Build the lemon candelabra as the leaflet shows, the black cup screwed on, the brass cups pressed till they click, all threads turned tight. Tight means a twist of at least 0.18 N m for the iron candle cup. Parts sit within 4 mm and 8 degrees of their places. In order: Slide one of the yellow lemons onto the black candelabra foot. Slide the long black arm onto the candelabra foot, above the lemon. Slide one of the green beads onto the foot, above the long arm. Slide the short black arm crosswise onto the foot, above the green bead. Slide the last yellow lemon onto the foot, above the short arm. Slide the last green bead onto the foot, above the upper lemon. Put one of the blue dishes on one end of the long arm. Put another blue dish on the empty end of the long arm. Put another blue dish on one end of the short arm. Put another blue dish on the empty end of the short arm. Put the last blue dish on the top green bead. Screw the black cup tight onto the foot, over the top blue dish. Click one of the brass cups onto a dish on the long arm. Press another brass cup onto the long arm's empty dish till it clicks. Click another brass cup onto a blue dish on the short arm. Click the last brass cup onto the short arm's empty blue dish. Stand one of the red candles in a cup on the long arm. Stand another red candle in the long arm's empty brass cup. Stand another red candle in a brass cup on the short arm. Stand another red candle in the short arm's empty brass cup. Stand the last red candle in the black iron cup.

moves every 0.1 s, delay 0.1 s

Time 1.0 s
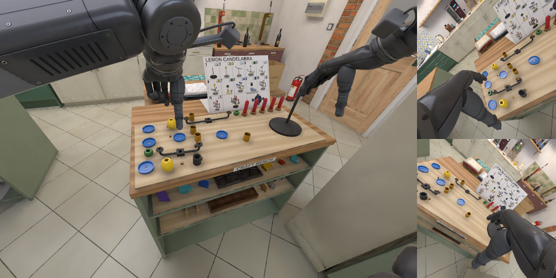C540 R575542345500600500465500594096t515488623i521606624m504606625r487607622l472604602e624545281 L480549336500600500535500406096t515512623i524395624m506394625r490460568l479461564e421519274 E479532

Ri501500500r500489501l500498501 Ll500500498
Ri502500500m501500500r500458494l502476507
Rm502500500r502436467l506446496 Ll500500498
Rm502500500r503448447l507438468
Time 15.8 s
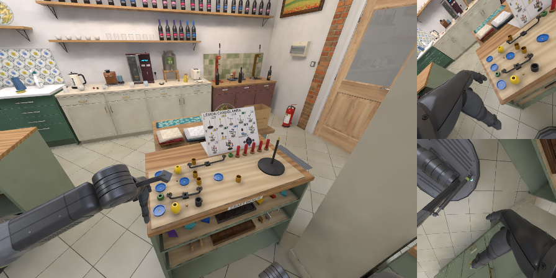C532 R563690266546549426491586551096t515488623i524605624m506606625r490540566l479539560e578629223 L444613330503600499532498405096t515512623i524395624m506394625r490460566l479461560e385585263 E479532

L479502485500498503500e491512481
L491501494
L498500499
hold
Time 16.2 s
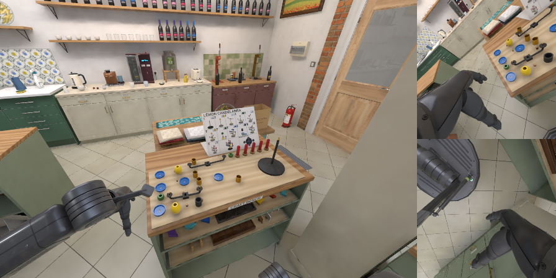C532 R563690266546549426491586551096t515488623i524605624m506606625r490540566l479539560e578629223 L436614324500600500535500406096t515512623i524395624m506394625r490460566l479461560e382588258 E479532

hold
hold
B502498498
B506492493
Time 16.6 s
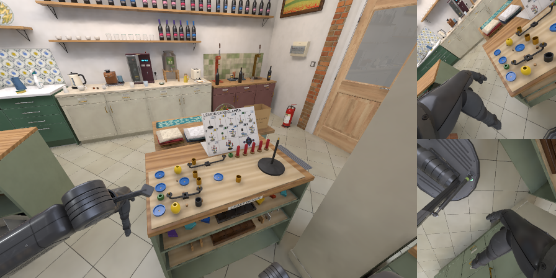C532 R563690266546549426491586551096t515488623i524605624m506606625r490540566l479539560e578629223 L436614324500600500535500406096t515512623i524395624m506394625r490460566l479461560e382588258 E479532

B511484487
B517476481
B522469475
L502500504500500500500 B526463469
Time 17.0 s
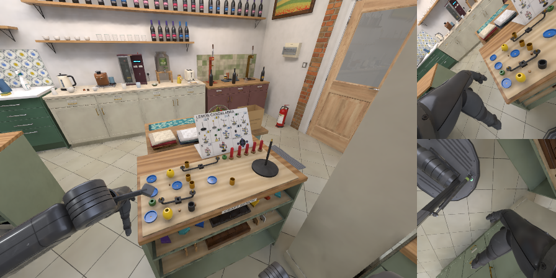C531 R564690267547549426491586551096t515488623i524605624m506606625r490540566l479539560e579629225 L437614325500600500535500406096t515512623i524395624m506394625r490460566l479461560e383588259 E479532

L501500502 B530457465
B533452461
B536448457
B537445455
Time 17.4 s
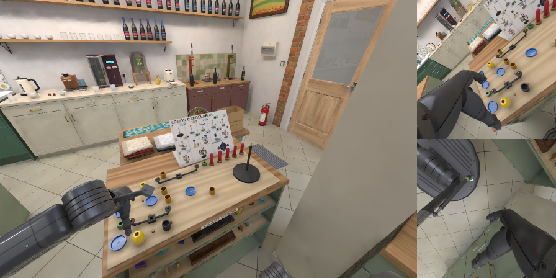C532 R564690267547549426491586551096t515488623i524605624m506606625r490540566l479539560e578629224 L436615325500600500535500406096t515512623i524395624m506394625r490460566l479461560e383588258 E479532

B539442453
B540440452
B540441452
B540441453
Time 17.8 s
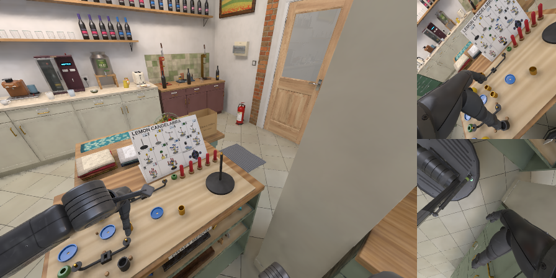C532 R563690266546549426491586551096t515488623i524605624m506606625r490540566l479539560e576629221 L436615324500600500535500406096t515512623i524395624m506394625r490460566l479461560e380588252 E479532

B538444454
B536447457
B533452461
B531456464
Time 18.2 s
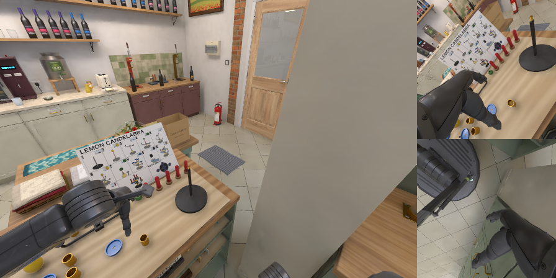C532 R563690266546549426491586551096t515488623i524605624m506606625r490540566l479539560e577629222 L436615324500600500535500406096t515512623i524395624m506394625r490460566l479461560e382588257 E479532

B527462468
B522468474
B517475480
B512483486
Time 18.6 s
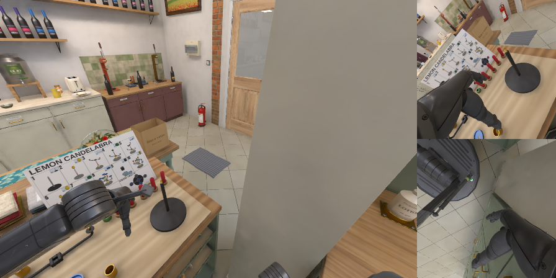C532 R563690266546549426491586551096t515488623i524605624m506606625r490540566l479539560e576629221 L436615324500600500535500406096t515512623i524395624m506394625r490460566l479461560e380588254 E479532

B507491492
hold
hold
hold
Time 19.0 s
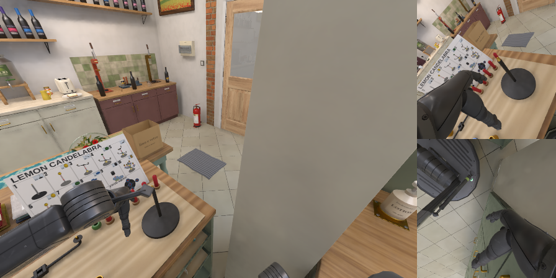C532 R563690266546549426491586551096t515488623i524605624m506606625r490540566l479539560e577629223 L436615324500600500535500406096t515512623i524395624m506394625r490460566l479461560e381588257 E479532

hold
hold
hold
hold
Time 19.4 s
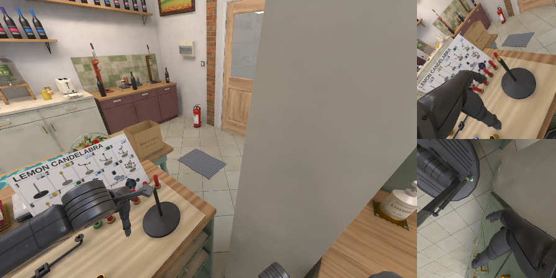C532 R563690266546549426491586551096t515488623i524605624m506606625r490540566l479539560e578629223 L436614324500600500535500406096t515512623i524395624m506394625r490460566l479461560e382588257 E479532

hold
E501500
E514505
E539513
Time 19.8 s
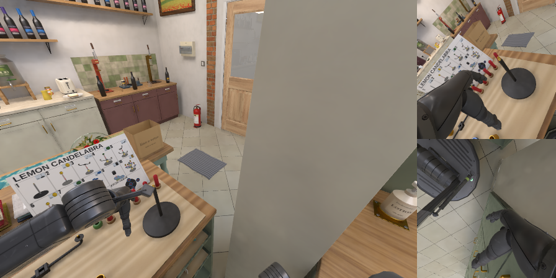C532 R564690266546549426491586551096t515488623i524605624m506606625r490540566l479539560e578629222 L437614325500600500534500406096t515512623i524395624m506394625r490460566l479461560e382588259 E479532

E573524
E605535
E630543
E645548
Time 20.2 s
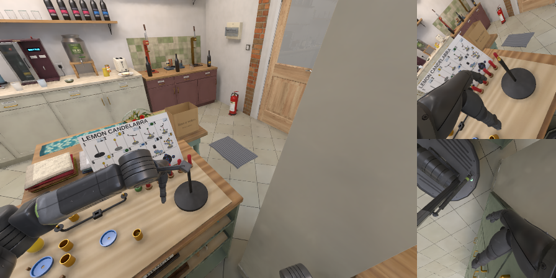C539 R573687240515549414510586551096t515488623i524605624m506606625r490540566l479539560e570626195 L477612342500600500497500400096t515512623i524395624m506394625r490460566l479461560e401585300 E501539

E647548
E635545
E613537
E581527
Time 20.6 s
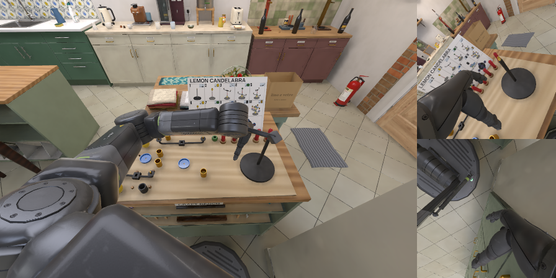C550 R566684200465549420537586536096t515488623i524605624m506606625r490540566l479539560e539622163 L543608337500600500442500418096t515512623i524395624m506394625r490460566l479461560e457582344 E535550

hold
hold
hold
hold
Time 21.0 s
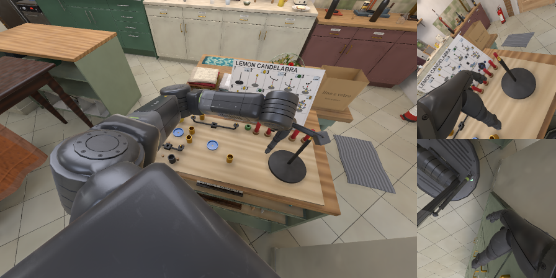C553 R560683190453549426542586530096t515488623i524605624m506606625r490540566l479539560e528621159 L559607330500600500430500428096t515512623i524395624m506394625r490460566l479461560e475581350 E544553

hold
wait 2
L493502506
L484504512t500497501i500506501m500503500
L471508522498500498500t500492501i500511501m500508500
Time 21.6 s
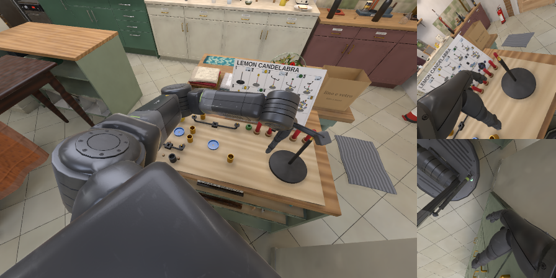C553 R560683190453549427542586530096t515488623i524605624m506606625r490540566l479539560e527621159 L558607330500600500430500429096t515512623i524395624m506394625r490460566l479461560e474581351 E544553

L462510528497500497500t500488501i500514501m500512500
L455512533496500496500t500489500i500512500m500512500
L453513534495500495500t500489500i500511500m500512500
L451514536494500494500t500488500i500504500m500512500e420474488
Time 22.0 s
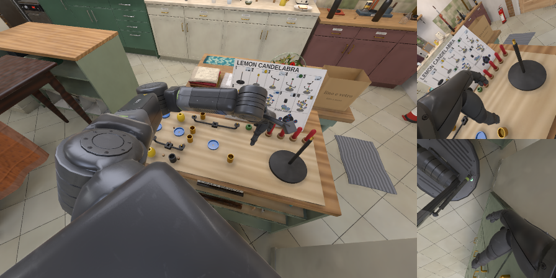C553 R560683190453549427542586530096t515488623i524605624m506606625r490540566l479539560e528621158 L542612342504600496430500429076t515500624i524411626m506407625r490460566l479461560e445578350 E544553

L451514536494500494500t500493500i500504500m500505500
L453513535495500495500t500495500i500503500m500505500
L453513535495500495500t500498500i500501500m500501500l500500499
L453514536494500494500t500489499i500505499m500506499r500499498l501499498
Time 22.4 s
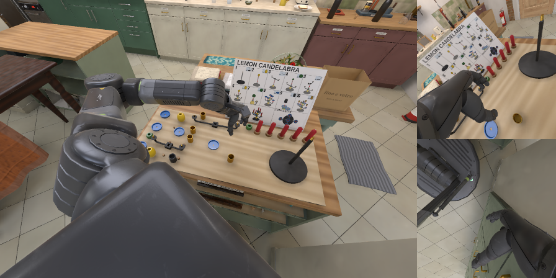C553 R561682190453549427542586530096t515488623i524605624m506606625r490540566l479539560e528621158 L523617356512599488430500429059t515491624i524416626m506416625r490460566l479461560e419565343 E544553

L453513536494500494500t500498500i500501500m500501500r500499500l500500499
L453514536494500494500t500490500i500506500m500505500r500499499l500500499
L453513536495500495500t500504500i500499500m500499500r500500501l500500501
L454513535495499495500i500499500
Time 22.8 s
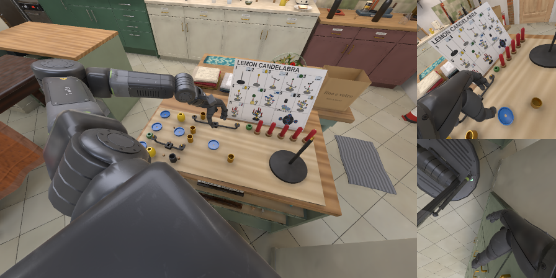C553 R561682190453549427542586530096t515488623i524605624m506606625r490540566l479539560e528621159 L504623370519596480430500429048t515483624i524420625m506420625r490459565l478461559e407552335 E544553

L458512532495500495500
L459512531495500495500t500503500
L459512531496500495500
L459512531496500495500
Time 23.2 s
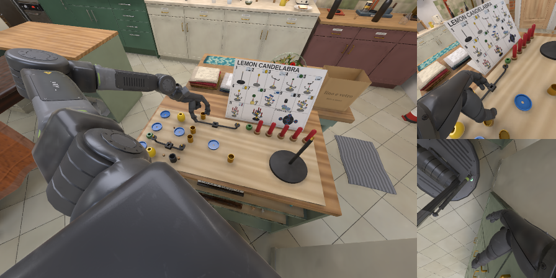C553 R561682190453549427542586530096t515488623i524605624m506606625r490540566l479539560e528621158 L487628382526593474430499429055t515488624i524418625m506418625r490460566l478461560e405549333 E544553

L457514532495500495500
L457514533495500495500
L461512530497500496500
L468510524
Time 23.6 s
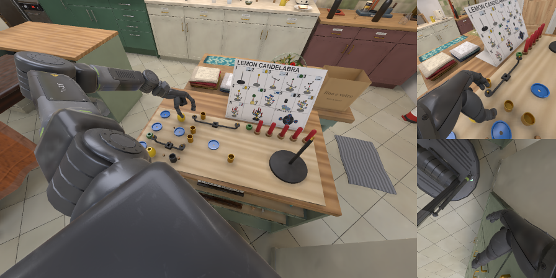C553 R561682190453549427542586530096t515488623i524605624m506606625r490540566l479539560e528621158 L469634395533589468430500428055t515489624i524418625m506418625r490460566l478461560e407554335 E544553

L478507516499500499500
L488504510
L497503505
L501502502
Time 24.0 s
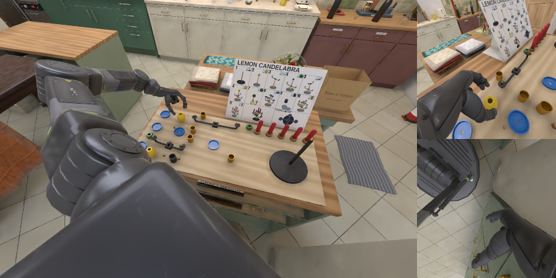C553 R561682190453549427542586530096t515488623i524605624m506606625r490540566l479539560e528621158 L461636401534588467430500428055t515489624i524418625m506418625r490460566l478461560e409557337 E544553

L502501500
hold
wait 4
L503498500
hold
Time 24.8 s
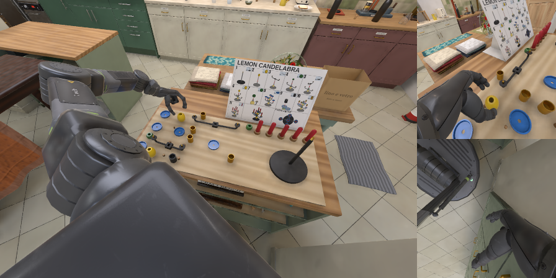C553 R561682190453549427542586530096t515488623i524605624m506606625r490540566l479539560e528621158 L461637401534588467430500428055t515489624i524418625m506418625r490460566l478461560e410558337 E544553

hold
hold
L502507498t500498500i500501500
L502516497t500493500i500503500m500502500r500500499l501500499
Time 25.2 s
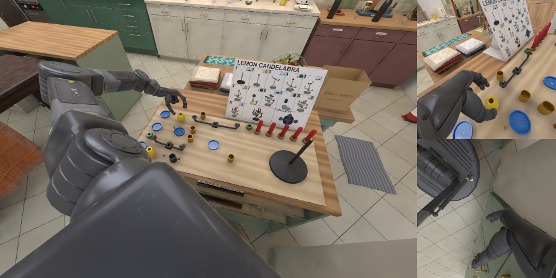C553 R561682190453549427542586530096t515488623i524605624m506606625r490540566l479539560e528621158 L461638401534588467430500428055t515488624i524418625m506418625r490460566l478461560e410558337 E544553

L503525497t500498500i500502500r500500501l501500500
L502527499t500495500i500502500r501500500
L502521499t500488499i499506500m500506500r500500498l500500498
L501512500t500496500i500505500m500504500r500501500l499500500
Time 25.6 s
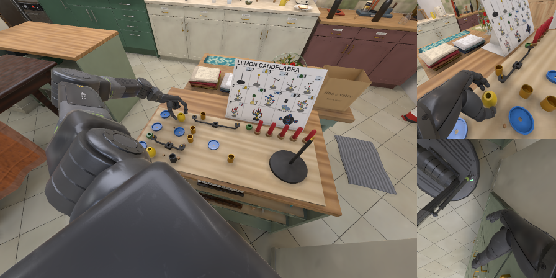C553 R561682190453549427542586530096t515488623i524605624m506606625r490540566l479539560e528621158 L462647400534588467430500428045t515482624i524422625m506421625r490460566l479461559e413564338 E544553

L501504500t500497500i500506500m500509500r500500501l500500501
Lt500505501i501500500m500504501l500500501
Lm500504500
Lt500496499i500503499r500500499
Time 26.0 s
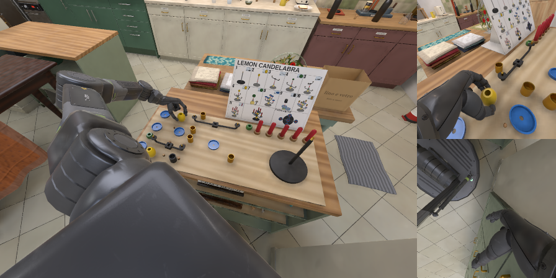C553 R561683190453549427542586530096t515488623i524605624m506606625r490540566l479539560e528621158 L462649400534588467430500428040t515482625i524425625m506427626r490460566l479461560e413565339 E544553

Lt501483497i499509499m500506498r500500497l500500498
Lt502474494i498513498m500510497l501500497
L501498500t502475494i498512498m500511496r500500497
L502496500t502476493i498514497m500513496r500500497l501499497
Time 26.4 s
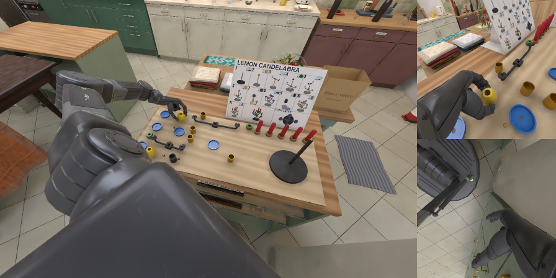C553 R561682190453549427542586530096t515488623i524605624m506606625r490540566l479539560e528621158 L462649400534588467430500428034t516477624i524427625m506428625r491460563l479461557e413565338 E544553

L502490500m500514496
L505482499i499514497r500500497l500500498
L513473494m500513496r499500497l500500498
L524467487
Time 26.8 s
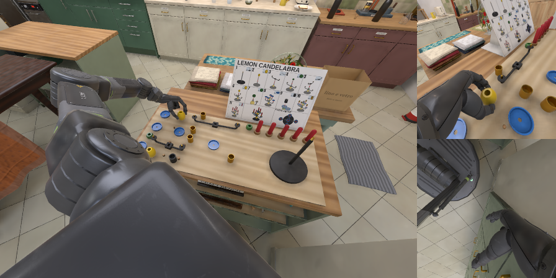C553 R561682190453549427542586530096t515488623i524605624m506606625r490540566l479539560e528621158 L463644400534588467430500428034t515477624i524428625m506429625r491460561l479460555e412562338 E544553

L535467481t501478494i498511497m500511496r500499497l500499498
L543471477500501500500t501479495l500499498
L548476475t501480495i498510498m500510497r500499498
L549479475t501481495i499510498r500499499l500499499
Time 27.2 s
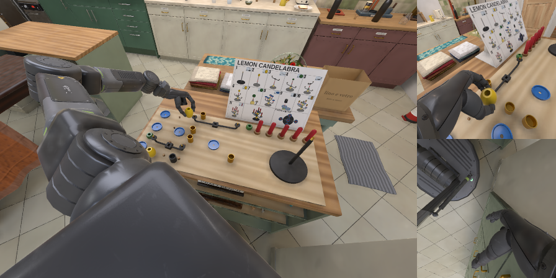C553 R561683190453549427542586530096t515488623i524605624m506606625r490540566l479539560e528621158 L479632391533588467430500429034t515478624i524429625m506429625r490459557l478459552e407553335 E544553

L549479474l500499499
L549480474r499499499
L549480474
L549481474
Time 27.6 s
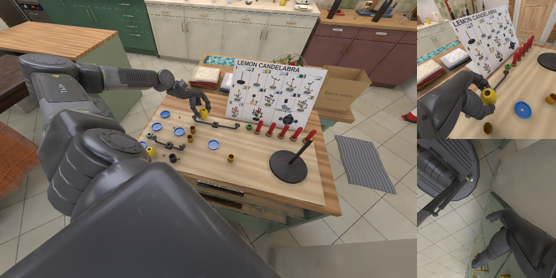C553 R561682190453549427542586530096t515488623i524605624m506606625r490540566l479539560e528621158 L495625382533588467430500429034t515478624i524428625m506429625r490458556l478458551e407552335 E544553

L550480474
L550480474
L549480473
L549480474
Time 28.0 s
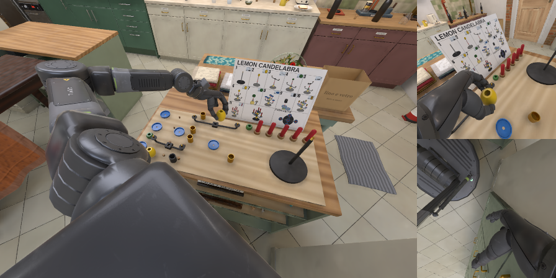C553 R561682190453549427542586530096t515488623i524605624m506606625r490540566l479539560e528621158 L517616370534588467430500429034t515478624i524429625m506429625r490458556l478458551e413559339 E544553

L549481474e527517516
L549481475
L549481474
L549481474
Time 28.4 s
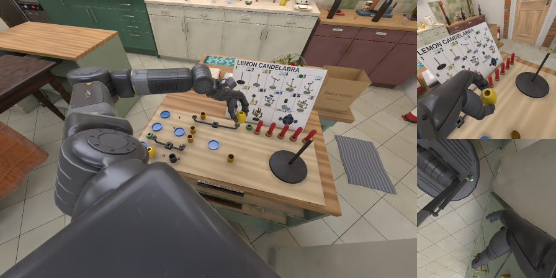C553 R561683190453549427542586530096t515488623i524605624m506606625r490540566l479539560e528621158 L536609360534588467430500429034t515478624i524429625m506429625r490458556l478458551e425566346 E544553

L549480474
L549480474
L549480473
L548481474
